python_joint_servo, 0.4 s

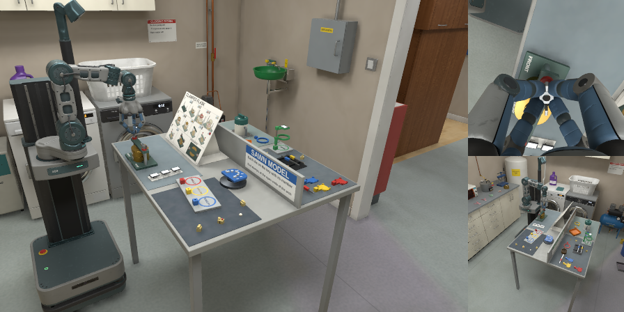R joints -30 -61 -7 116 1 71 25, 203 369 1027, 0 0 -100, 42 91 0, 14, tips 0 -15 157, 16 0 157, 0 18 157, -17 0 157. Torso joints 569. Base. Camera 1819 -76 1667, -75 50 -44, 54 84 3
arm.servo_j([-0.525, -1.056, -0.127, 2.019, 0.015, 1.248, 0.429])
arm.gripper.move(0.014)
arm.move_thumb(0.000, -0.015, 0.157)
arm.move_index(0.016, 0.000, 0.157)
arm.move_middle(0.000, 0.018, 0.157)
arm.move_ring(-0.017, 0.000, 0.157)
torso.move(0.569)
base.move(0.000, 0.000, 0.000)

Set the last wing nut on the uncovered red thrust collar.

arm.servo_j([-0.519, -1.045, -0.115, 2.022, -0.018, 1.238, 0.443])
arm.gripper.move(0.000)
arm.move_thumb(-0.001, -0.008, 0.154)
arm.move_index(0.006, 0.002, 0.152)
arm.move_middle(-0.003, 0.005, 0.150)
arm.move_ring(-0.005, 0.002, 0.151)
